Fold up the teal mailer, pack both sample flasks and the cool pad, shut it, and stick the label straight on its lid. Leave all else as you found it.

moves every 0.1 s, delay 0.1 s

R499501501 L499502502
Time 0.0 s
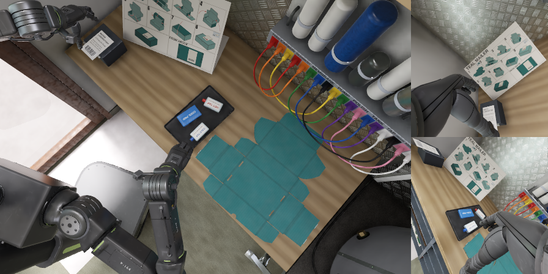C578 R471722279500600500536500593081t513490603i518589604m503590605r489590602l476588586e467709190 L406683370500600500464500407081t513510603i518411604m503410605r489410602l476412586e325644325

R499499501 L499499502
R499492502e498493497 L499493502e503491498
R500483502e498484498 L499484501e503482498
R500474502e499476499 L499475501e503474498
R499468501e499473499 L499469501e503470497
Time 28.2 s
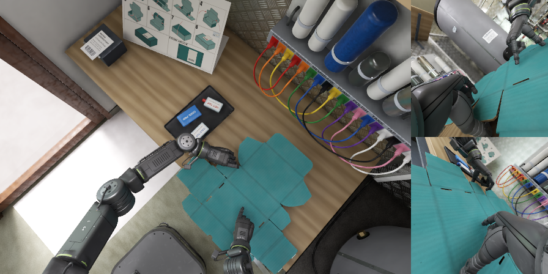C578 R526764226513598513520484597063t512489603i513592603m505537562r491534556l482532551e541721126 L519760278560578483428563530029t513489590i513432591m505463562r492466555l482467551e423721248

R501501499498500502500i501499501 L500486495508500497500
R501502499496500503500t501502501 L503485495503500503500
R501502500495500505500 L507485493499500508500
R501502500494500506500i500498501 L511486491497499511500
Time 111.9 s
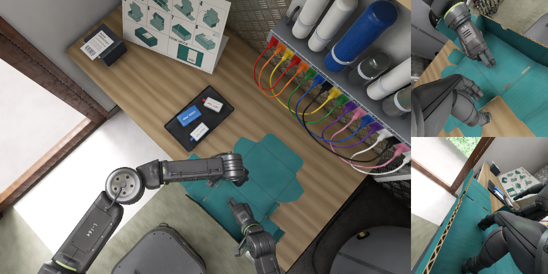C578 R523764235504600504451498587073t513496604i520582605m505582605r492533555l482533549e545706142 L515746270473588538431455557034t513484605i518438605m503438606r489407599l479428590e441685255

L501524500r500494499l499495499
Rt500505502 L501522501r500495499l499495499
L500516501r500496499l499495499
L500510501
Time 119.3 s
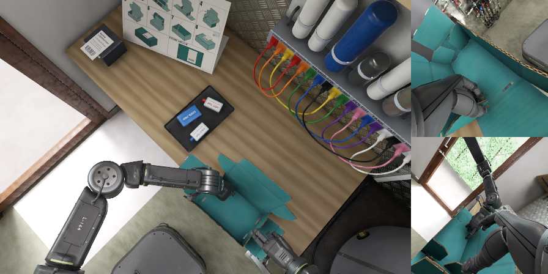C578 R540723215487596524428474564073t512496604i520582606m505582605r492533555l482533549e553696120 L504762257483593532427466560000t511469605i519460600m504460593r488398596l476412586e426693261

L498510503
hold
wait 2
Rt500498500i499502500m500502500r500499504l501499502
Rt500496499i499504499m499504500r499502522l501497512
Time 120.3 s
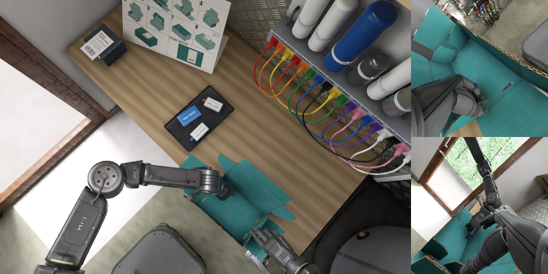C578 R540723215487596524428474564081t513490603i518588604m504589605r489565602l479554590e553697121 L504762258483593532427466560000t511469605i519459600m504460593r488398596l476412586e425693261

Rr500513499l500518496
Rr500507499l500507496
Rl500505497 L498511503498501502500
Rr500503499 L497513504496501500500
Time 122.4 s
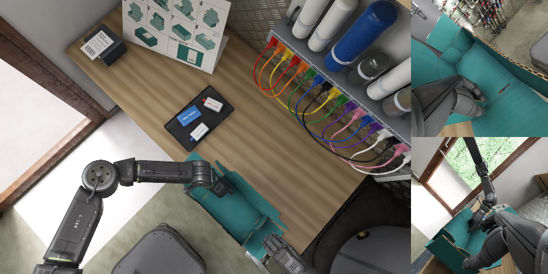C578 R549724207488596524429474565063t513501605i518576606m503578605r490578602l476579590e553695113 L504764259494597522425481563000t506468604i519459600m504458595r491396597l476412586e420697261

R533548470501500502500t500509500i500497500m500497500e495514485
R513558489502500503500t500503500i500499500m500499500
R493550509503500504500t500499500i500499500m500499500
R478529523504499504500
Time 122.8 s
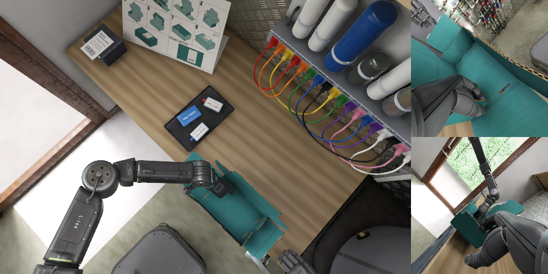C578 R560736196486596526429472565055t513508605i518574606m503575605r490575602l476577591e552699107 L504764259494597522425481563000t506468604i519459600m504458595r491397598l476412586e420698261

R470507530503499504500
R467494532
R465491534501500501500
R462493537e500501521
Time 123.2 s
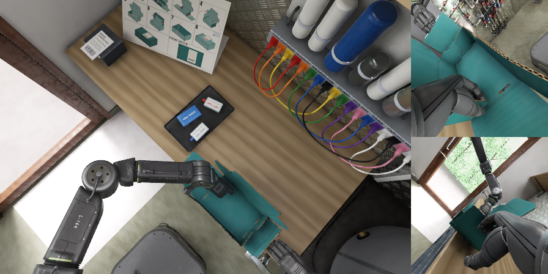C578 R553742203481594529430467563058t513505605i518575605m503575605r490575602l476577591e551704111 L504764259494597522425481563000t506468604i519459600m504458595r491397597l476412586e420698261

R459498539
R458506540500500499500
R462514536497501497500
R469522529494501494500
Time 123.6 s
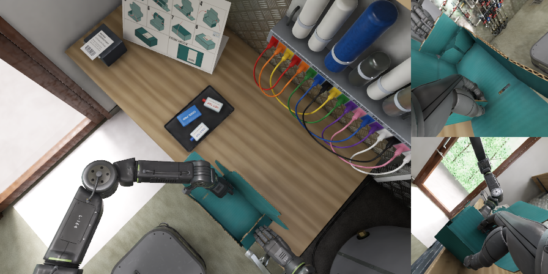C578 R541741215481594529430467563057t513505605i518574605m503575605r490575602l476577591e550705118 L504764259494597522425481563000t506468604i519459600m504458595r491397597l476412586e420698261

R478526521491501490500
R487528513489501488500
R493524507490501489500
Ri499501500
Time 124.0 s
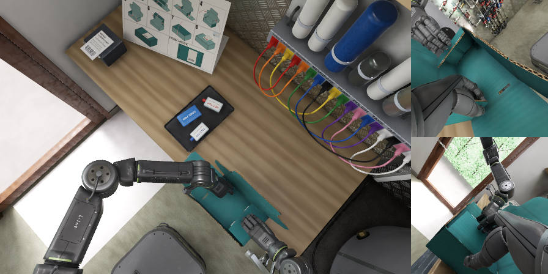C578 R533748222489597522428477566057t513505605i518574605m503575605r490575602l476577591e549706127 L504764259494597522425481563000t506468604i519459600m504458595r491396597l476412586e420698261

R499508501497501496500
hold
hold
hold
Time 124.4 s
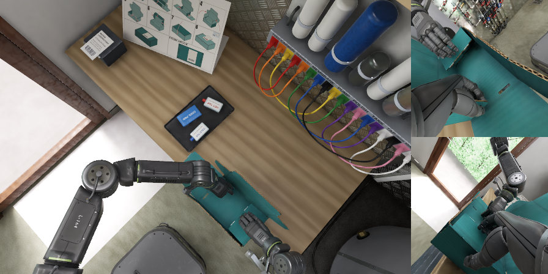C578 R533752223496599516428486568058t513504605i517575605m503575605r490575602l476577591e549705129 L504764259494597522425481563000t506468604i519459600m504458595r491396597l476412586e420698261

Ri501501500
R500502500499500499500t500504500i501496500m500495500r500495500l501495501
R499503500
R499506500498500498500t500504500i500495500m500495500r500495500l500495500
R500508499498501498500t500499500i500495500m500495500r500495500l500497500
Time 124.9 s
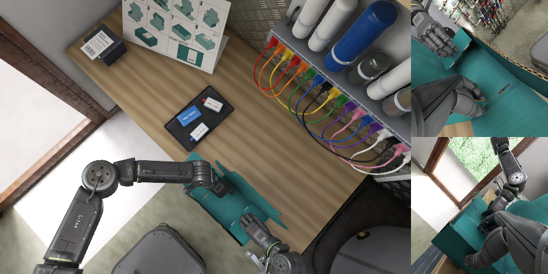C578 R533752223496599516428486568054t513506605i518573605m503573605r490571602l477572592e549705129 L504764259494597522425481563000t506468604i519459600m504458595r491396597l476412586e420698261

R501510499i500495500m500495500r500495500l500497500
R502511498498500498500t500501500i500499500m501500500r500497500e500499501
R503512498t500509500i500497500m500499500
R503511497498500498500i500497500m500499500l500499500
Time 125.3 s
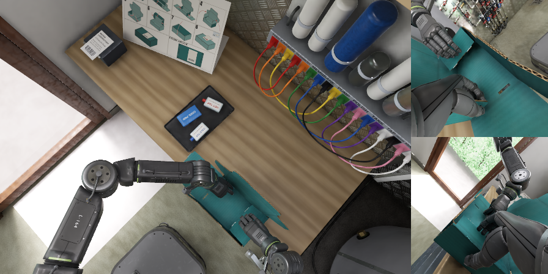C578 R533754222498599514428489569051t513506605i517570605m503570605r490566602l477569592e549705129 L504764259494597522425481563000t506468604i519459600m504458595r491396597l476412586e420698261

R503510498t500508500i500496500m500497500r500498500l500498500
R503510498498500498500t500506499i500494499m500496499r500497500l500496500
R503509498t501506499i500494499m500496499r500496500l500496500
R502508498498500498500i500494500m500496500r500496500l500496500
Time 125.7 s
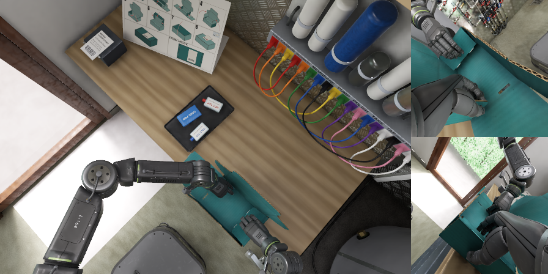C578 R534757221500599513428491569041t513514605i517567605m503568605r490564602l477566592e549705129 L504764259494597522425481563000t506468604i519459600m504458595r491396597l476412586e420698261

R502507498t500505500i500495500m500497500
R503505498498501499500t500505500i500495500m500497500r500497500l500497500
R503504498498501499500t500506500i500495500m500497500r500497500l500497500
R503504498t500507499i500494500m500496500r500496500l500497500
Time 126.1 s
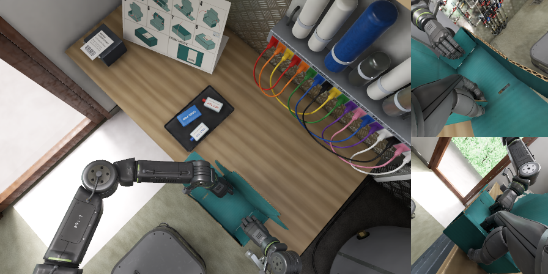C578 R534759221502599511428493569033t513518604i517563605m503564605r490561602l477562592e549706129 L504764259494597522425481563000t506468604i519459600m504458595r491396597l476412586e420698261

R503503498498500498500t501508498i500494499m500496499r500496500l500497500
R503503498t501509498i500493499m500496500r500498499l500497500
R502502498498500498500t501509498i500493499m500496500r500497499l500497500
R502501499t501509499i500493499m500496500
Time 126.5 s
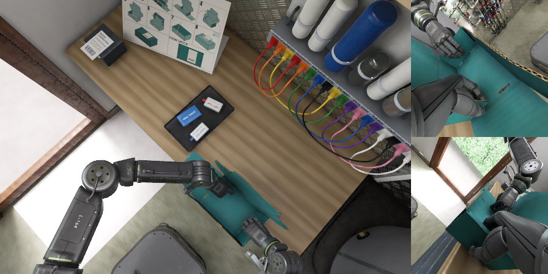C578 R535760220503600509428496569023t513523603i517558605m503559604r490557602l477558592e549705129 L504764259494597522425481563000t506468604i519459600m504458595r491396597l476412586e420698261

R502501499498500498500t501510498i500491498m500495499l500498500
R502502499t501511497i500490497m500494498l500497500
R502502499t501512496i500488497m500493498r500497499
R502502499499501498500t501513496
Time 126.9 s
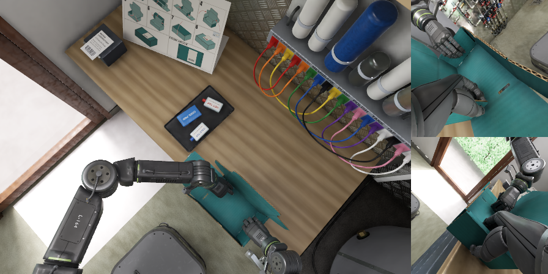C578 R535760219505600508428498569020t513525604i517558605m503558605r489557602l477555592e549705129 L504764259494597522425481563000t506468604i519459600m504458595r491396597l476412586e420698261

Rt501514496i500487497
Rt501515495m501493498
R502502499499500500500t502517494i499486496r501497499
R502502499499500500500
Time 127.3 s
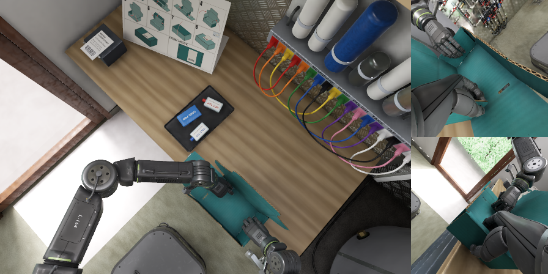C578 R535760219506600507428500570020t513525604i518558605m503558605r489557602l477554592e549705130 L504764259494597522425481563000t506468604i519459600m504458595r491396597l476412586e420698261

Rt502518493i499485495m500491497r500496499
Rt502519493i500484495
Rt502520492
hold
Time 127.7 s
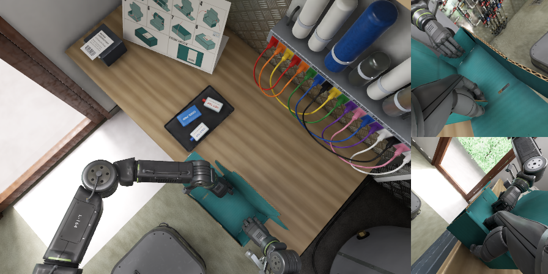C578 R535760219506600507428500569019t513526603i517557605m504557605r489556602l477554592e549705130 L504764259494597522425481563000t506468604i519459600m504458595r491396597l476412586e420698261

Rt502522491i499483495m500490497
hold
Rt502524490i499482494m500490496r501495499
R502502499t503525489i500482494
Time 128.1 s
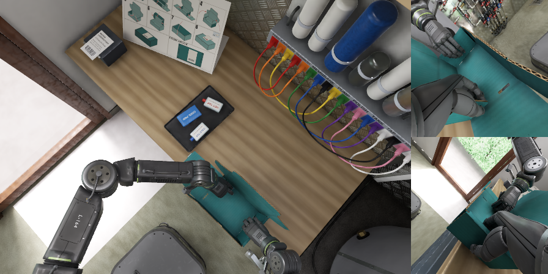C578 R535760219506600507428500569018t513526603i517557605m503557605r489556602l477554592e549705130 L504764259494597522425481563000t506468604i519459600m504458595r491396597l476412586e420698261

R501501500502500502500t503527488i500481493m501489496l500498500
R499499501505500506500t503527488r500496499
R498498501509499509500t503527487i500483494m500491497l500497500
R498497501511499511500t504527486m500493498r500499500
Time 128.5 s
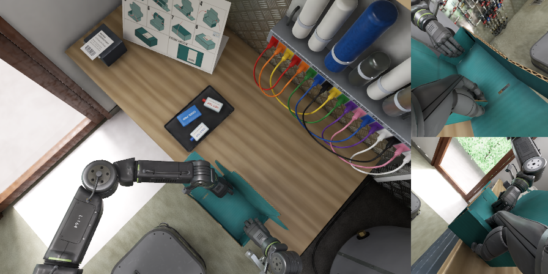C578 R536760219504600508428498569006t513531602i517549603m504550603r490552601l477552592e549705129 L504764259494597522425481563000t506468604i519459600m504458596r492396597l476412586e420698261

R498498502511498511500t504528485i499486494m500493498r500499500l500497500
R499498502510498511500t503530484i498484493m500492497
R500498502508499508500t503531483r500499500l500498500
Rt504532481i500483492m501492496r500499500l501496499
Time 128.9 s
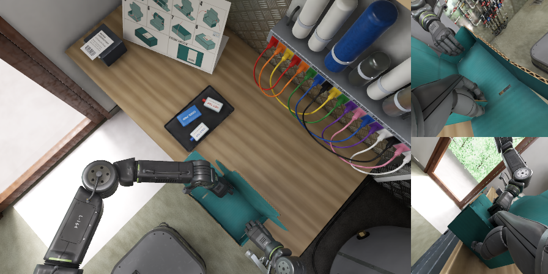C578 R536760218493598518428483567004t513531603i516547604m503548603r490550600l476550592e548709125 L504764259494597522425482563000t506468604i519459600m504458596r493397598l476412586e420698261

Rt504533481r500498500
Rt504533480i499482491m501491496
R498499503501500501500t504534479m500491495r500498500
Rt504535478i498481490r500497499
